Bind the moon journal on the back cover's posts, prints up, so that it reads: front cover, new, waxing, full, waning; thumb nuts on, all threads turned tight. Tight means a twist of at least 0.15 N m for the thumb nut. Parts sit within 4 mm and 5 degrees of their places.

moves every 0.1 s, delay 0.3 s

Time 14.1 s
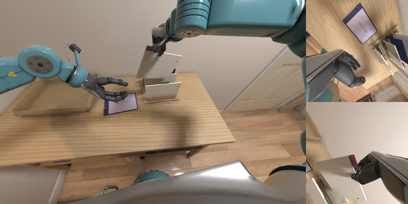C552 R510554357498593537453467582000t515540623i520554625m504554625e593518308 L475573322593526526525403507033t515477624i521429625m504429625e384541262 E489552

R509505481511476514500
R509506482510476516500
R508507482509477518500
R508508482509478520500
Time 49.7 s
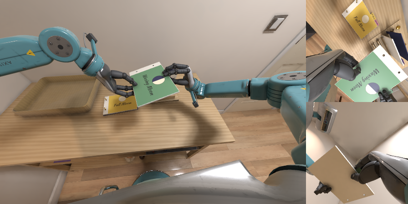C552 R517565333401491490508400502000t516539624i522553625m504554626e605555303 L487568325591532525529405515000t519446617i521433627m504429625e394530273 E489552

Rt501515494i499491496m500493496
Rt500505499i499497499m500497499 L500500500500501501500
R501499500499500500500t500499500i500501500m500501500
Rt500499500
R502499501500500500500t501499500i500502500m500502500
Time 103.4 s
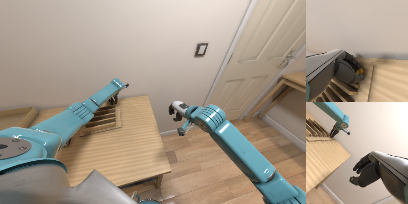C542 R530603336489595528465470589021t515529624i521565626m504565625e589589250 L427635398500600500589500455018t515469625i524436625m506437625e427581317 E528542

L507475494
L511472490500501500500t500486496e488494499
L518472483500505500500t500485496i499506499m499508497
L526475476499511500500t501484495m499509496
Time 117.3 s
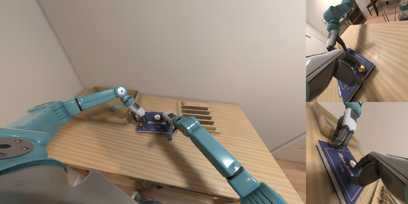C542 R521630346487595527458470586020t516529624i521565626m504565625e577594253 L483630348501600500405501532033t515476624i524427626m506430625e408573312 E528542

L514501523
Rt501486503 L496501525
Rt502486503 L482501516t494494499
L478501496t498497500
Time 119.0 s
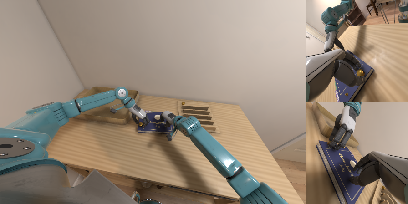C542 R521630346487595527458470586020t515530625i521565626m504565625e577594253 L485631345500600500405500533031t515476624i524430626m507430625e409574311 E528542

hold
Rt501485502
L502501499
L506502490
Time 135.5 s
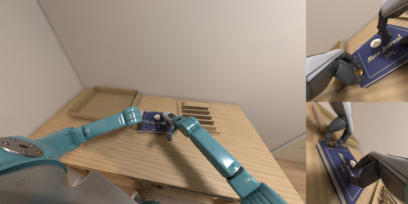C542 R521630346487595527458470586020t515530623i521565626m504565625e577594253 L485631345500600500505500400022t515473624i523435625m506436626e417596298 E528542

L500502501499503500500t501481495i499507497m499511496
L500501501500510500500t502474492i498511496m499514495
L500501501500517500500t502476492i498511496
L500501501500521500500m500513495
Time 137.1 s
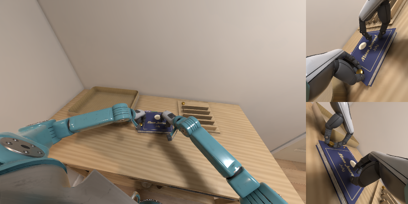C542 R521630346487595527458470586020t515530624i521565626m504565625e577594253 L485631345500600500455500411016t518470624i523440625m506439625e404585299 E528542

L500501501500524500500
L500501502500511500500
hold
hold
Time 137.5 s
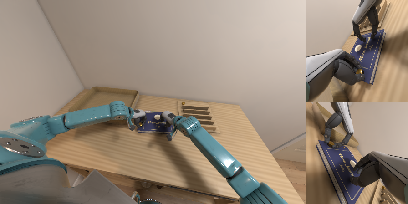C542 R521630346487595527458470586020t515530624i521565626m504565625e577594252 L485631344500600500434500425015t518470624i524440625m505439625e401580300 E528542

L500501501499519500500t497469487
L500501501499535500500
L500501501500528499500e497482509
hold
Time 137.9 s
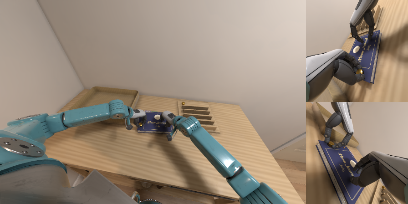C542 R521630346487595527458470586020t515530624i521565626m504565625e577594253 L485631345500600500430500428015t518470624i524440625m505439625e400578301 E528542

Lt496469487i498514495
L500501502
L500501502499503501500
L499501501499516501500
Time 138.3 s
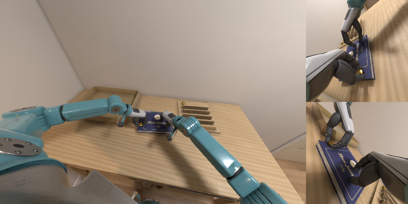C542 R521630346487595527458470586020t515530624i521565626m504565625e577594252 L485631344500600500410500456015t518470624i524440625m505439625e399572304 E528542

L499502501500531501500t495469487
L500501501500527500500
hold
hold
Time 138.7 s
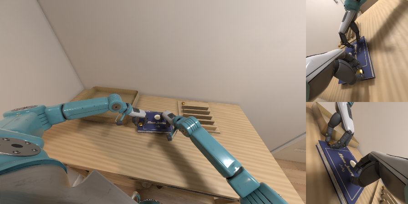C542 R521630346487595527458470586020t515530624i521565626m504565625e577594253 L484631344499600500404499470015t518469624i525440625m505439625e399571305 E528542

L500501502500501500500t493470487i497513495
hold
hold
Rt501483502 L500501502499518501500
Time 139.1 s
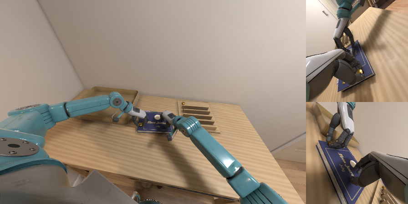C542 R521630346487595527458470586020t515530624i521565626m504565625e577594252 L484631344500600500401500487014t518469624i525441625m505439625e401571306 E528542

L499501502499532500500
L500501502500525499500
L500501501500510500500
hold
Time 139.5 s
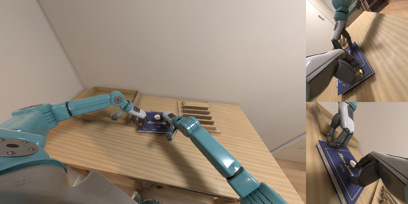C542 R521630346487595527458470586020t515530624i521565626m504565625e577594253 L484631344499600500400499504015t518469624i525441625m505439625e402572307 E528542

Lt492470487m500517491
hold
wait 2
Lt491470487m501518491
hold
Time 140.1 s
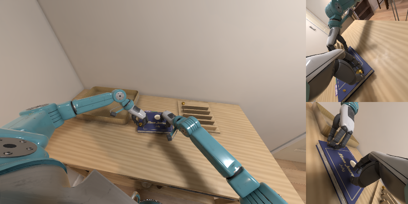C542 R521630346487595527458470586020t515530624i521565626m504565625e577594253 L484631344500600500402500518014t517469624i525441625m505439625e406574309 E528542

Rt500484503 Lt495476490i497510496m501515492
L500501502500502500500t496490497i499504499m500506498
Lt500501500i500499500m499500500
Li500499500m499499500
Lt499502500i500498500m500498500
Lt499502500i500498500m500498500
Lt499504500i500494500m500495500
Lt498506500i500491500m501492499
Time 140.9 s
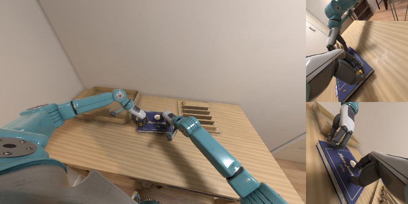C542 R521630346487595527458470586020t515530624i521565626m504565625e577594253 L484631344500600500402500519018t519471624i525439625m504438626e406574309 E528542

Rt501483502 Lt498504500i499493500m502494499
Lt498502500m502497500
hold
hold
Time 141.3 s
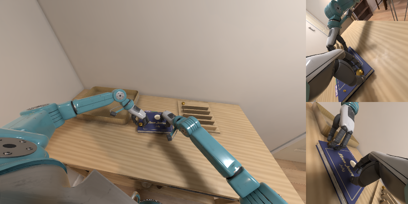C542 R521630346487595527458470586020t515530624i521565626m504565625e577594253 L484631344500600500402500519027t518475624i525434625m504433625e406574309 E528542

R501505499 L499492503500498500500t499504500i500496500m501496500
R502491498 L497482506500496500500
R504476498 L492477512500492500500
R507466496t499498501 L486476517500488500500
R512464493t499511499 L479480526500482500500
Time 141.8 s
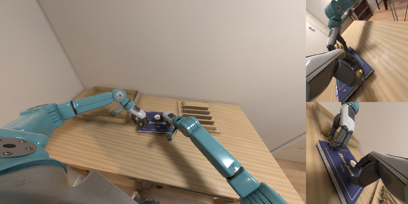C542 R521630346487596526458471586020t515529624i521565626m504565625e577594252 L484630344500600500402500518033t516477624i524429625m506429625e405573309 E528542

R517465492t499514498 L474486535500477500500
R519469491500501500500t500511498 L468492541500472500500
R518475492500502500500 L465495545500468500500
R511488497500505500500 L462498548500466500500
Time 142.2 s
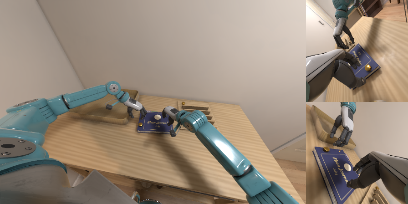C542 R524617344487596526458471586032t515518626i521565626m504565625e582592252 L478620352500600500400500501040t515481624i524426625m507426625e401567308 E528542

R503498503500507500500 L461500549500466500500
R499502503499505500500 L461501550501466501500
L462501550501466501500
R500501500500501499500 L462501550501465501500
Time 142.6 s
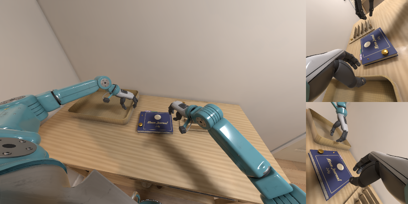C542 R531607341488596527461470587022t515528624i521565626m504565625e588589251 L464618370500600499410500457040t515481624i524426625m507426625e397563306 E528542

L465501546501468500500
R500501500500500500500 L477501529501480500500
L492501511500492501500
L500501501
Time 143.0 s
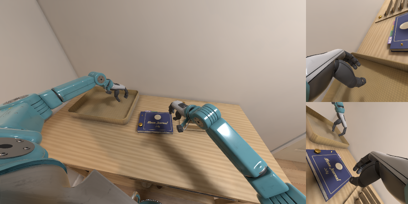C542 R531607342490596527466471589022t515528624i521565626m504565625e586590252 L447618391500600499442499418040t515481624i524426625m507426625e400564309 E528542

hold
hold
hold
R499501500 L500500499
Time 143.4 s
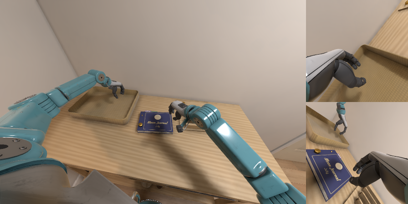C542 R531608342490596527466471589022t515528624i521565626m504565625e586590252 L441618399500600499458499409040t515481624i524426625m507426625e404565311 E528542

L500499499
hold
hold
hold
B501498496
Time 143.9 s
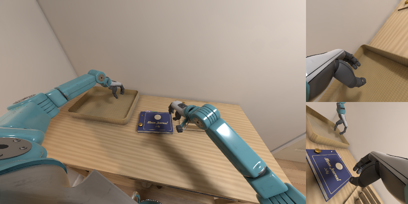C542 R531608342490596527466471589022t515528624i521565626m504565625e586590252 L441618398500600499458499409040t515481624i524426625m507426625e403565311 E528542

B505491485
B511481469
B515472454
B519464443
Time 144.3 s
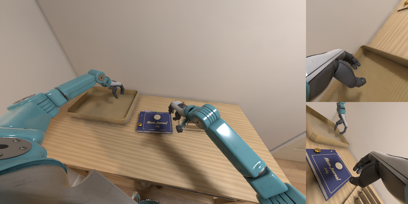C542 R531608342490596527466471589021t515528624i521565626m504565625e586590252 L441618398500600499458499409040t515481624i524426625m507426625e403565310 E528542

B521460436
B521458433
B521459434
L499500499501500500500 B519462439
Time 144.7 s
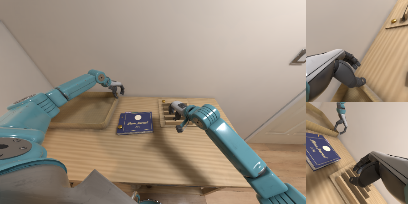C542 R531608342490596527466471589021t515528624i521565626m504565625e586590251 L441618398500600499458499409040t515481624i524426625m507426625e404565311 E528542

B516468448
B513476460
B508486475
B503495491
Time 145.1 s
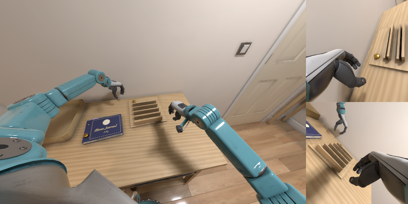C542 R531608342490596527466471589021t515528624i521565626m504565625e583590253 L441618398499600500458499409040t515481624i524426625m507426625e399565309 E528542

R497500500 L498500500
hold
hold
hold
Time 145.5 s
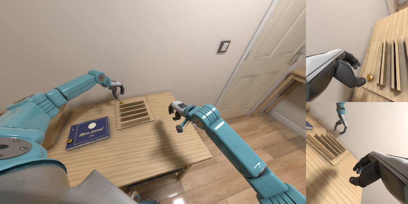C542 R530608342490596527466471589021t515528624i521565626m504565625e585590251 L441618398499600500458499409040t515481624i524426625m507426625e402565310 E528542

hold
hold
L501511500
L502523500
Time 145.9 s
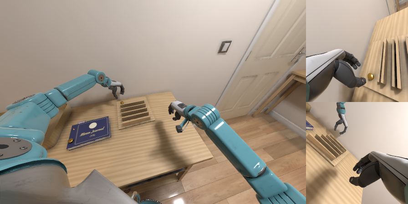C542 R531608342490596527466471589021t515528624i521565626m504565625e586590252 L441617398500600500458500409040t515481624i524426625m507426625e403565311 E528542

L502528500
L502526500
L502523500
L501520500
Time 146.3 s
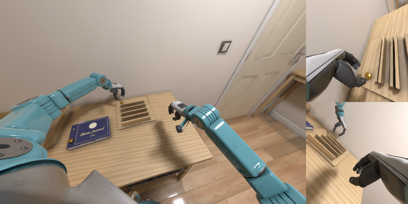C542 R531608342490596527466471589021t515528624i521565626m504565625e586590252 L441624398500600500458500409040t515481624i524426625m507426625e404567311 E528542

L500515500
L500511500
L500506500
hold
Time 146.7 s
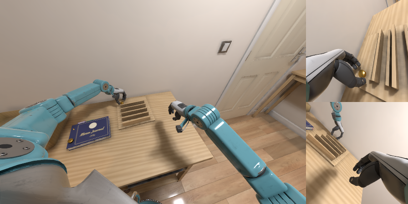C542 R531608342490596527466471589021t515528624i521565626m504565625e586590252 L442633398500600500458500409040t515481624i524426625m507426625e407571311 E528542

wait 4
L499499500
hold
hold
hold
